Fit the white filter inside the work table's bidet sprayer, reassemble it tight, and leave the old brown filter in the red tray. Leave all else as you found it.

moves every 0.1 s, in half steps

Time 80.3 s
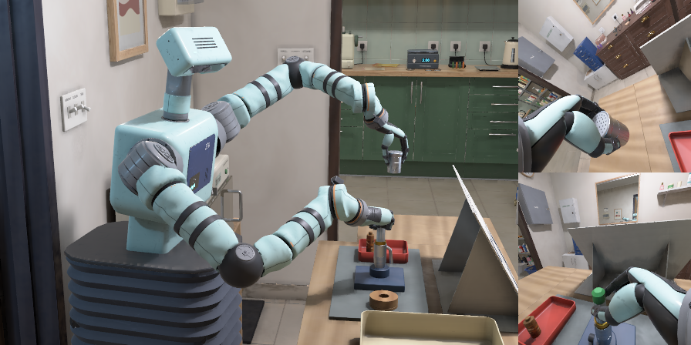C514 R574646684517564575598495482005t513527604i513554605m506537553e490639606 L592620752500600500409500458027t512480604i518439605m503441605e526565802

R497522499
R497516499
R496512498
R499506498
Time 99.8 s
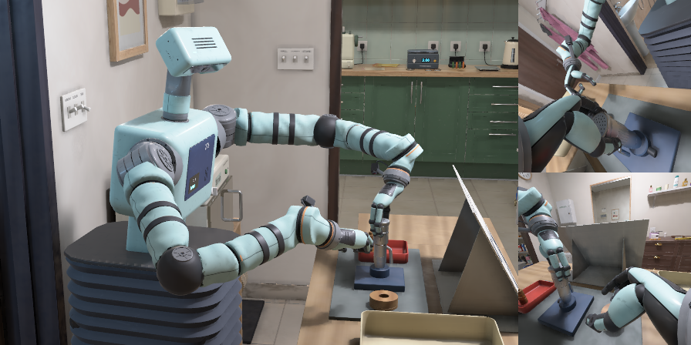C514 R555648651517564575598495482025t513513604i512565605m505537562e464632581 L574647685500600500553500585028t514481604i519440605m504440606e547601763

L498498504500488500500t500501500i500499500m500499500
L499496503501480502500t500501500i500499500m500498500e500490512
L499496503501460502500t500502500i500498500m500498500
L499498503500440500500t500502500i500498500m500498500
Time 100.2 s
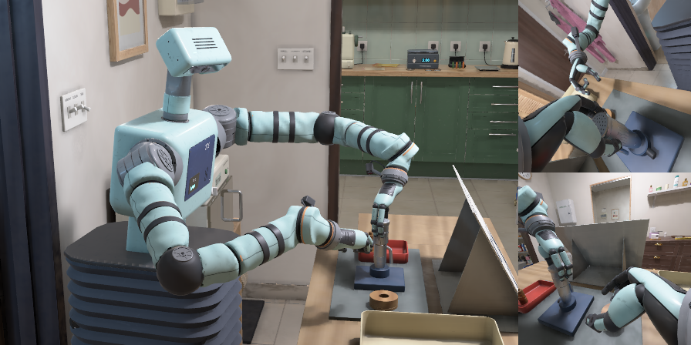C514 R555648651517564575598495482025t513513604i512565605m505537562e464632581 L574647685500600500538500593033t513483604i519437605m503438606e547599767

L497496502500424500500t500503500i500497500m500497500
L497496502500412500500
L496496500498408501500
L494496499497406499500m500498500
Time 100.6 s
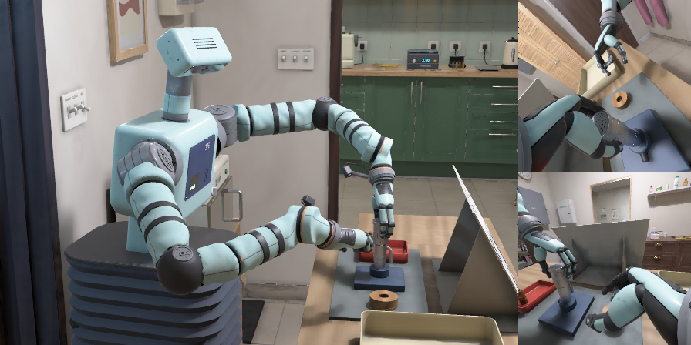C514 R555648652517564575598495482025t513513604i512565605m505537562e464632581 L574647685500600501476499597038t513485604i519434605m503435606e545589775

L496496498499408498500i499501500m500499500
L497496499500408500500m500500499e498454466
L498496501500406500500
L500496500499406498500
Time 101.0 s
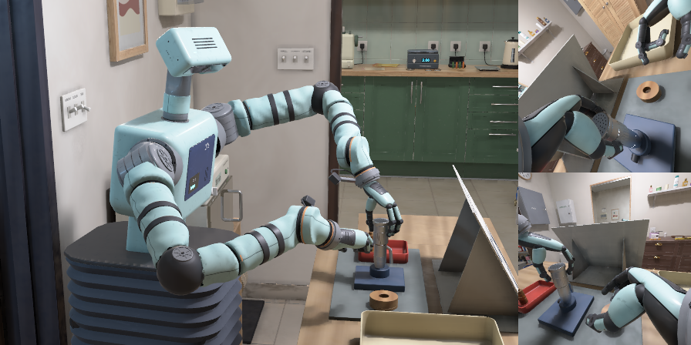C514 R555648652517564575598495482025t513513604i512565605m505537562e464632581 L574647685499600500419499558038t513486604i518435605m503435605e545578769

L500498500501408497500
L498496501502406499500e493470410
L498496501502406499500
L498496501502408499500
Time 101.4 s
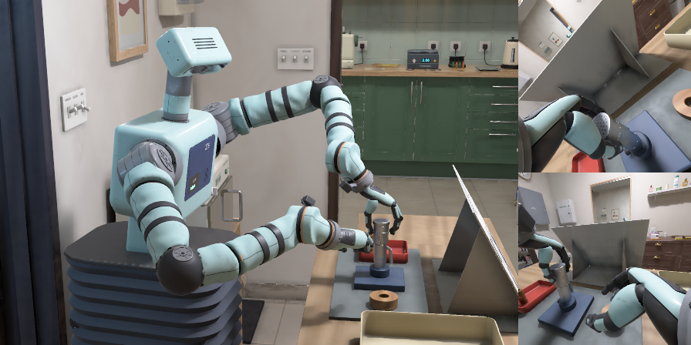C514 R555648652517564575598495482025t513513604i512565605m505537562e464632581 L575647685500600499400499492038t513486604i518435605m503435605e543572752

L497496499503418501500
L497496502503428501500
L497496502502446499500
L497496502502462499500
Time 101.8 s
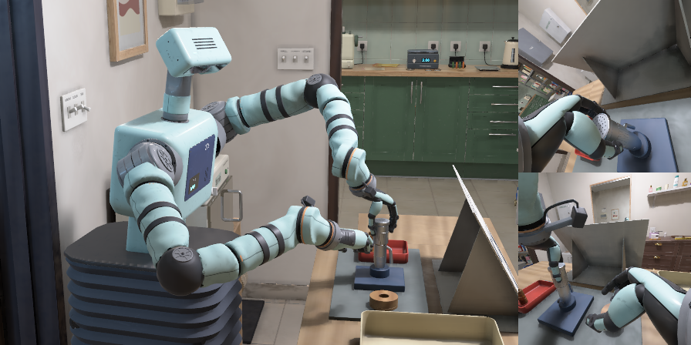C514 R555648651517564575598495482025t513513604i512565605m505537562e464632581 L575647685500600499418500442038t513486604i518435605m503435605e539570737

L497496502502480499500
hold
hold
hold
Lt500495500i500505500m500505500
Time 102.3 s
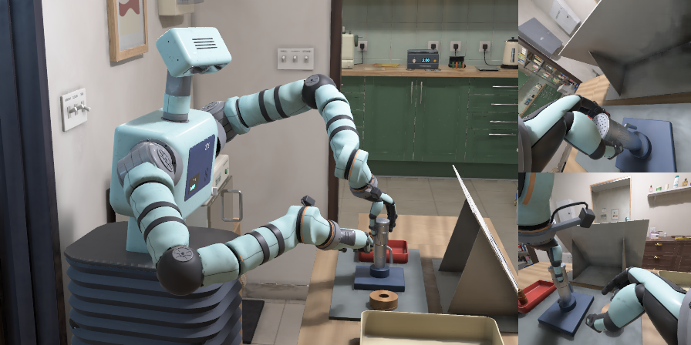C514 R555648651517564575598495482025t513513604i512565605m505537562e464632581 L574647684501600500424501435038t513486604i518435605m503435605e538570734

L498498504
Li500505500m500505500
L499498503500504500500t500501500i500505500m500505500
L499498503498516501500i499500500m500505500
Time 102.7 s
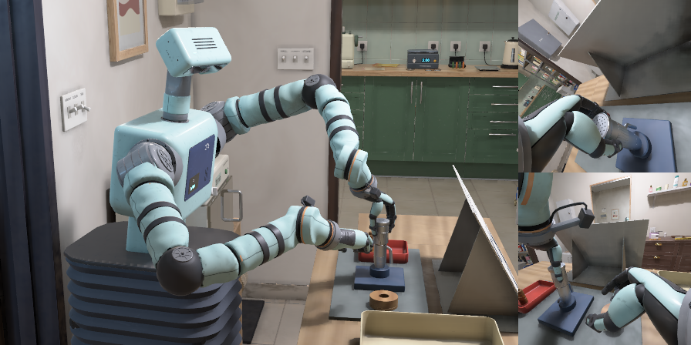C514 R555648651517564575598495482025t513513604i512565605m505537562e464632581 L574647685500600500422500438032t513485605i518440606m503441605e538570734

L499498503498530501500t500496500i500502500m500501500
L498496501500548500500t500488498i500506498m500501499
L498496501500566500500t501482496i500510498m500502499
L498498501498586501500t500486497i499508498
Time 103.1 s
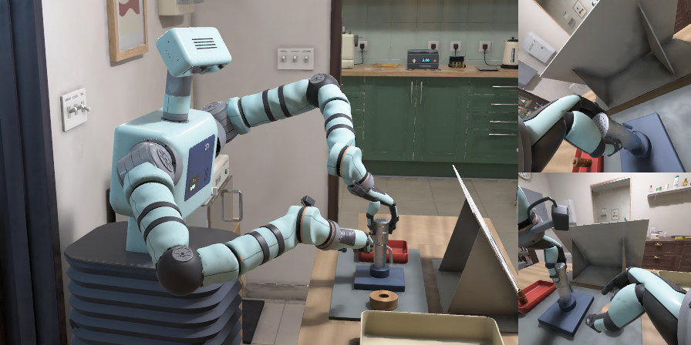C514 R555648651517564575598495482025t513513604i512565605m505537562e464632581 L574647684500600500403500475029t513482604i518441605m503441605e541571743

L498498504498602501500t500486497i499509498m500504499
L498498504498608501500t500485496i499510497m501505498
L498498504498608501500t500483496i500511497m501506498e507534595
L498496504498606501500
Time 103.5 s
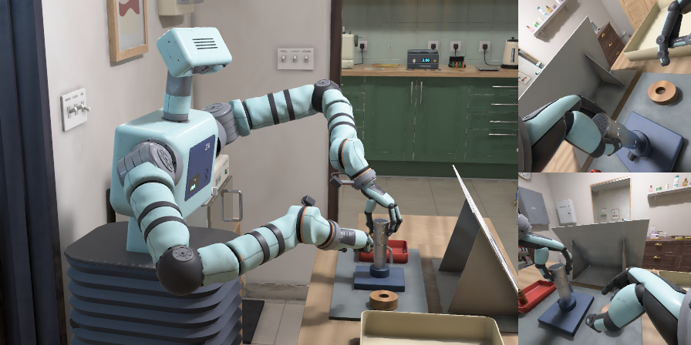C514 R555648652517564575598495482025t513513604i512565605m505537562e464632581 L574647684499600501415499553028t514482604i518440605m503441605e545577765

L498498504498604501500
L499498506498600501500
L500496504497596499500e505566527
L500498504498598501500
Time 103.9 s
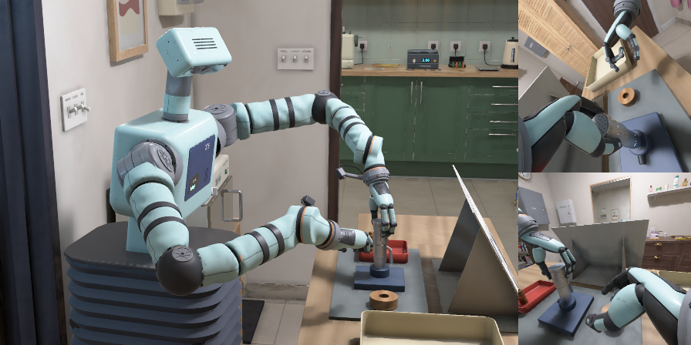C514 R555648651517564575598495482025t513513604i512565605m505537562e464632581 L574647685500600502474499597028t514481604i519440605m503440605e545586775

L500498504499604503500
L499498503497598502500
L499498503497582502500
L498496504498562501500
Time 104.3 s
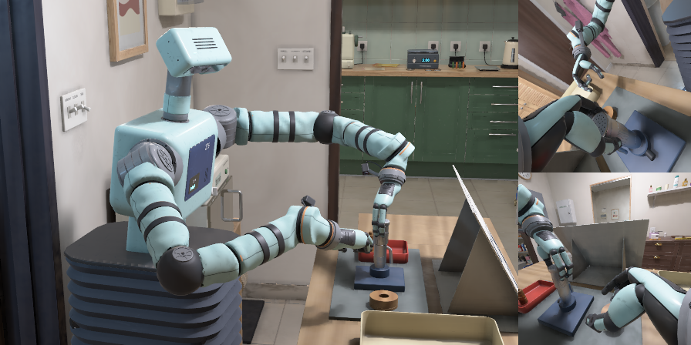C514 R555648651517564575598495482025t513513604i512565605m505537562e464632581 L574647685500600500540500592028t514481604i519440605m503440605e547599768

L498496504498546501500
L499496503501528502500
Lt499488497i499511498m500506498
L498496504500502500500t499489497i499510498m500505498
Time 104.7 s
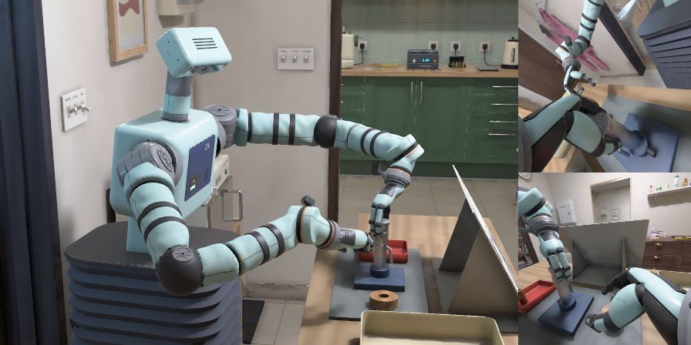C514 R555648651517564575598495482025t513513604i512565605m505537562e464632581 L574647685500600500555500584028t514481604i519440605m503440605e547601762

Lt499488497i499511498m501506498
Lt499486496m501506498
L499496503500498500500t500493499i499505499m500503499
L499496503500496500500t501500500i500499500m499500500
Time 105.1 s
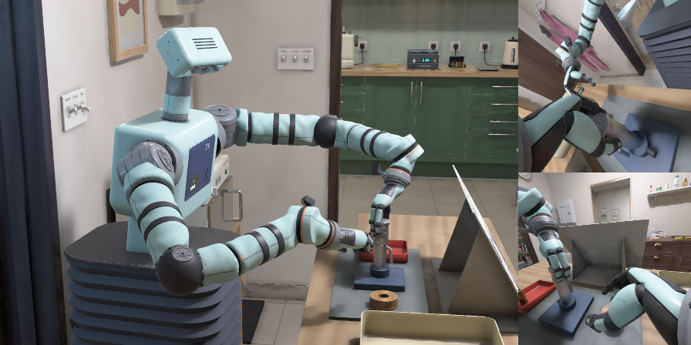C514 R555648651517564575598495482025t513513604i512565605m505537562e464632581 L574647685500600500554500584029t513481604i518439606m503440605e547601762

L499496503500492500500t500501500m500499500
L499498503500486500500t500502500i500499500m500498500
L499498503500468500500t500502500i500498500m500498500
L498498501500446500500t500503500i500497500m500497500e497482540
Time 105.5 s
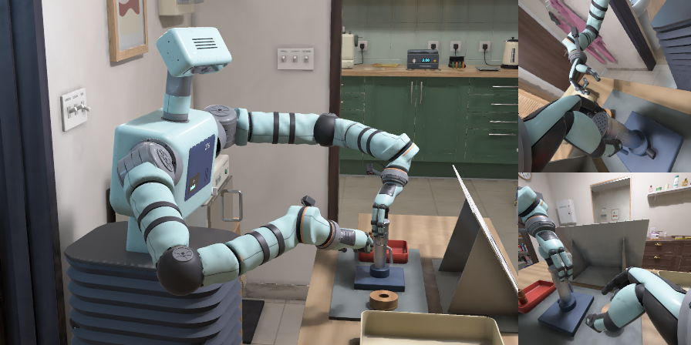C514 R555648651517564575598495482025t513513604i512565605m505537562e464632581 L574648685500600500538500593034t514484604i519436606m503437605e547601766

L497496502500428500500
L497496502500416500500t500502500i500499500
L497496502499410498500i499500500
L497496499499408498500t499501500
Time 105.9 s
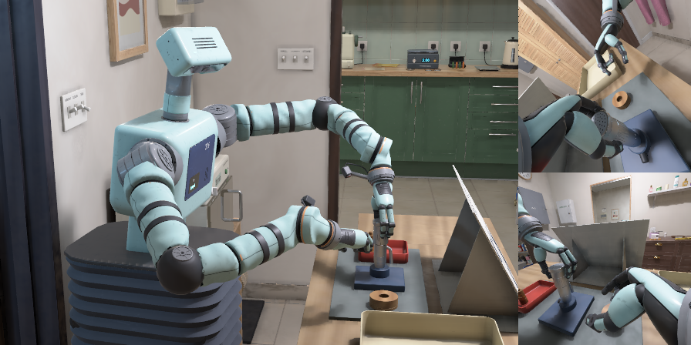C514 R555648652517564575598495482025t513513604i512565605m505537562e464632581 L574648685500600501474499597038t514486604i518435606m503435605e546591775

L497496499500408500500
L497496499500408500500
L497496499499408498500
L497496499499408498500
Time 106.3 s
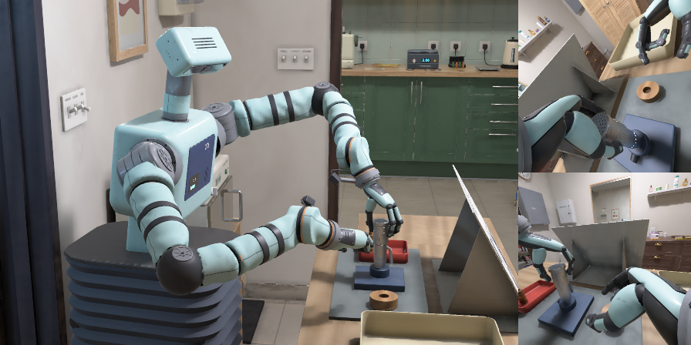C514 R555648651517564575598495482025t513513604i512565605m505537562e464632581 L574648685499600500418499558038t513486604i518435606m503435605e545580770

L498496501502406499500
L500496500502406499500
L500496500502408499500e489466408
L498496501503408498500
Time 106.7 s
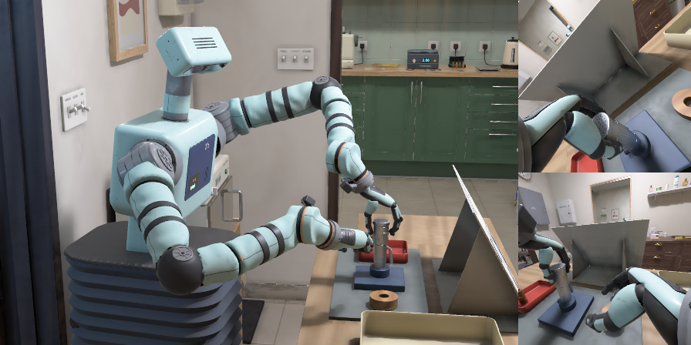C514 R555648651517564575598495482025t513513604i512565605m505537562e464632581 L575648685499600499400499491038t513486604i518435606m503435605e544574754

L497494502503412498500
L497496502503422501500
L497496502503440501500
L497496502503456501500
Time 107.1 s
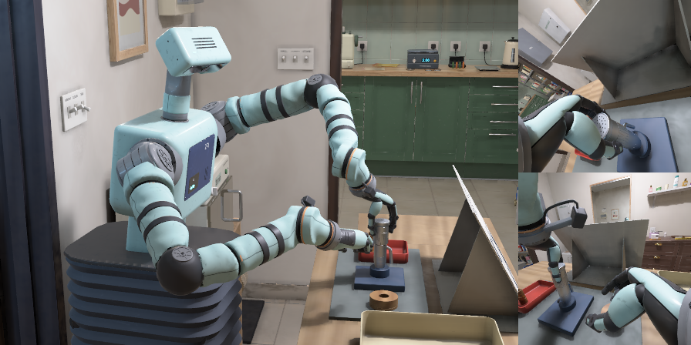C514 R555648651517564575598495482025t513513604i512565605m505537562e464632581 L574647685499600499418499442038t513486604i518435606m503435605e540570738

L498496504502474499500
L497496502502490499500
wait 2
L499498503t500499500i500501500m500501500
Lt500495500i500506500m500505500
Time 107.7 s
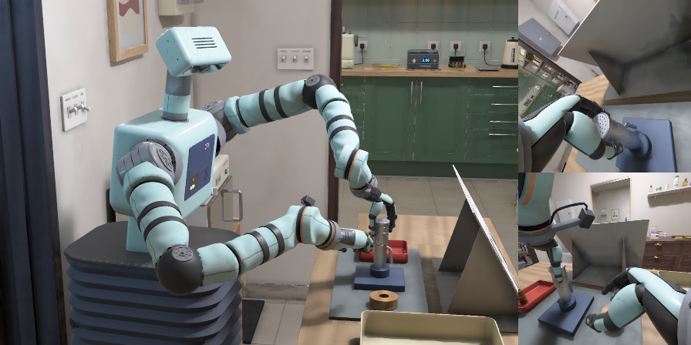C514 R555648651517564575598495482025t513513604i512565605m505537562e464632581 L574647685500600500423500436038t513486604i518435606m503435605e538570734

hold
L499496503500502500500t500498500i500506500m500505500
L499496503500504500500t500501500m500505500
L499498503498514501500i500501500m500505500
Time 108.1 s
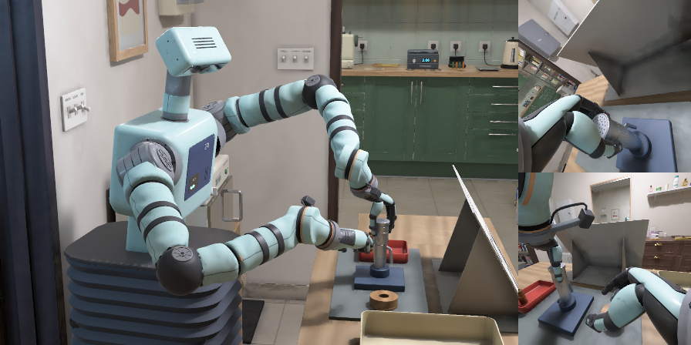C514 R555648651517564575598495482025t513513604i512565605m505537562e464632581 L574647685500600501422500437032t512485605i518440606m503441605e539570734

L499498503498530501500t500498500i500503500m501500500
L498496501499550498500t501490498i500507498m501501499
L498498501499566498500t501484497i500511497m501503498
L497498502498586501500t501482496i499511497m500505498
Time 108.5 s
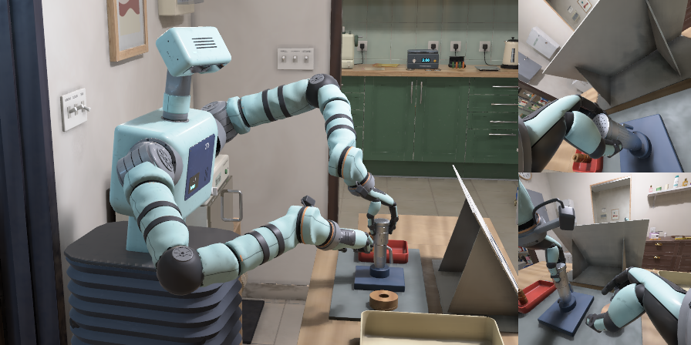C514 R555648651517564575598495482025t513513604i512565605m505537562e464631581 L575648684500600500405500468029t513484604i518442605m504441605e542571744

L497498502498600501500t500485497i499509498
L498498504498606501500t500484496i499511497
L496498505498608501500t500482496i500512497m500506498
L496498505498608501500
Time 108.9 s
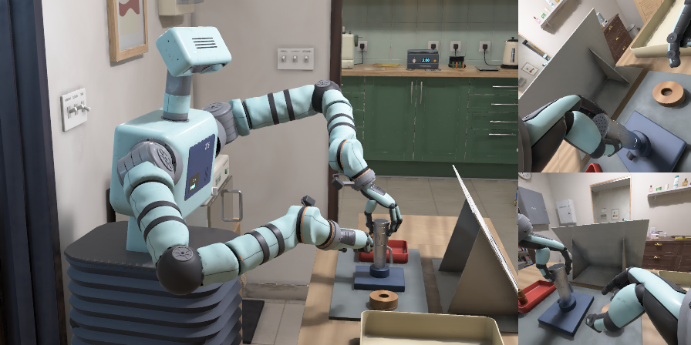C514 R555648651517564575598495482025t513513604i512565605m505537562e463631581 L574648684499600501410499545028t514483604i518442606m503441605e545578765

L497498507498604501500t500483496m501506498
L499498506498602501500i499513496
L500498504498598501500e505562523
L500498504498600501500
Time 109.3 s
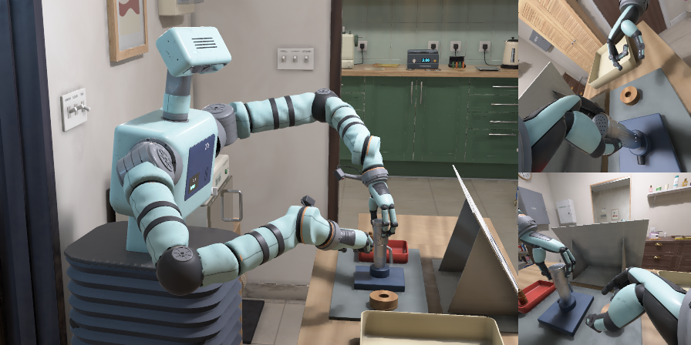C514 R555648651517564575598495482025t513513604i512565605m505537562e464632581 L574648684500600501467499594028t514482604i519441606m503441605e545587775

L501498506498606501500
L500498504497596502500
L499496506497580502500
L499496506498562501500t498485496m500507498
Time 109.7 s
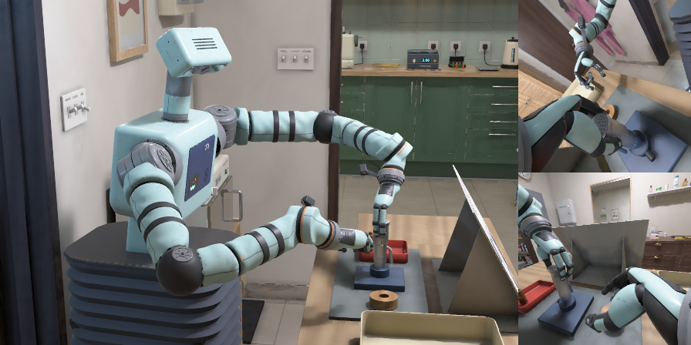C514 R555648651517564575598495482025t513513604i512565605m505537562e464632581 L574648685500600500536500593028t514481604i519440606m503441605e547600768

L500498504501544502500
L500496504501524502500
hold
hold
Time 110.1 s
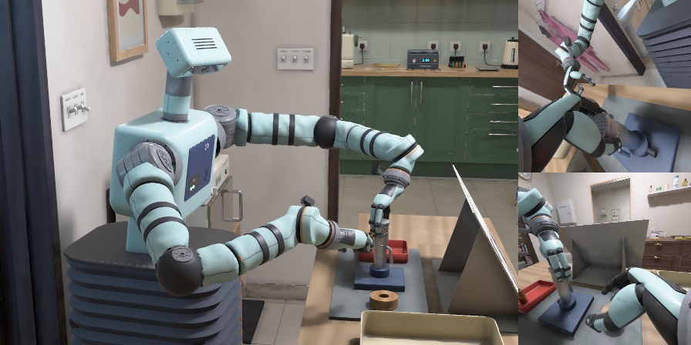C514 R555648651517564575598495482025t513513604i512565605m505537562e464632581 L574648685500600500555500583028t514481604i519440606m503441605e547602762

L499498503500500500500
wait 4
L500496504501498502500t499492499i499507499m500504499
L500496504501494502500t500499500i500500501m500500501
L499496503500488500500t500501500i500499500m500499500
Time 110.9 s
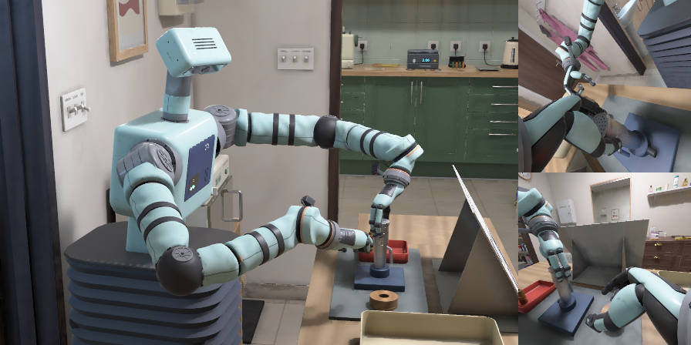C514 R555648651517564575598495482025t513513604i512565605m505537562e464632581 L574648685500600500554500584029t514482604i519439606m503440606e547602762

L499498503500480500500t500502500i500499500m500499500
L499498503501460502500t500502500i500499499m500498499
L498496501501440502500t500503500i500498500m500497500
L497496502500422500500i500498500m500497500
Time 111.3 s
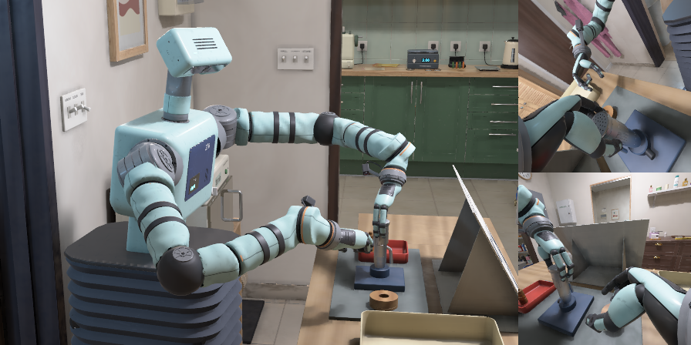C514 R555648651517564575598495482025t513513604i512565605m505537562e464632581 L574648685500600501528499596034t514484604i519437606m503438605e547600769

L497496502500410500500i500498500m500498500
L497496502498406501500e493436523
L496496500498406501500
L496496498498406501500t499500500i499500500
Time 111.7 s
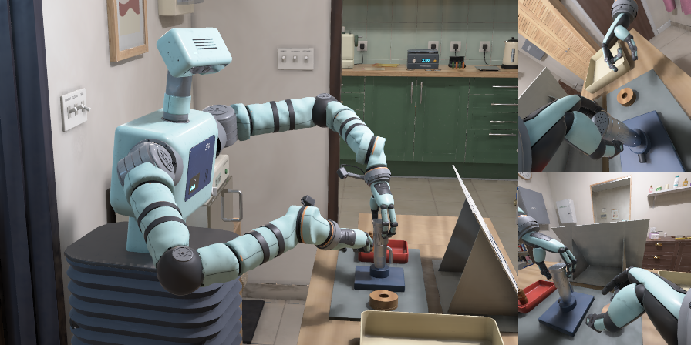C514 R555648652517564575598495482025t513513604i512565605m505537562e464632581 L574648685499600501460499592038t514486604i519435606m503436605e545587775

L499496498500406500500
L500498500499406498500
L500496500501406497500
L498496501502404499500
